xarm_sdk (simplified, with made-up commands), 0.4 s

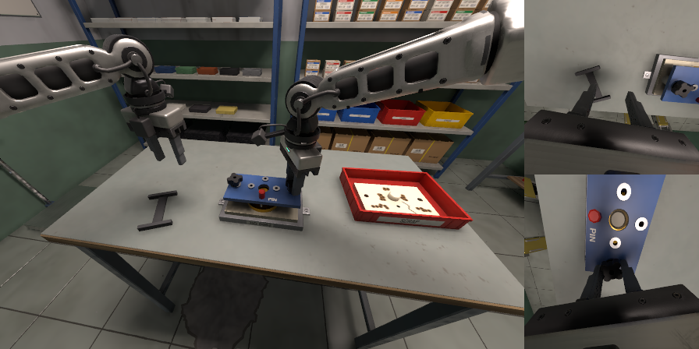R 444 -68 99, 0 0 -100, 97 26 0, 32. L 481 239 152, 0 0 -100, -25 -97 0, 52. Base. Head 1 40. Camera 125 2 400, 76 2 -64, 2 -100 0
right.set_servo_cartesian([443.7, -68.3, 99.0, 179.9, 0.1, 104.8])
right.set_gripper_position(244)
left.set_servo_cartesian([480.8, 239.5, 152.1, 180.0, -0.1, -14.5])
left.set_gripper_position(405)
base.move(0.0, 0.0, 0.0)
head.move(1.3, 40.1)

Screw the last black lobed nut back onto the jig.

right.set_servo_cartesian([443.7, -69.5, 99.2, 179.9, 0.1, 103.8])
right.set_gripper_position(408)
left.set_servo_cartesian([480.7, 239.3, 152.2, 180.0, -0.1, -14.5])
base.move(-0.1, 0.0, 0.0)
